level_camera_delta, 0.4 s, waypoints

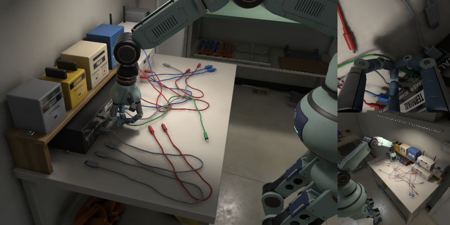R -120 544 783, -8 100 2, -98 -8 17, 0, tips 0 -6 132, 9 3 133, -4 3 133. Base. Camera 565, 2 54 84, 100 -4 0

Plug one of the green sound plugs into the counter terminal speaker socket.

R498503501500500500507t500514489i481491483m519488481 B500500500
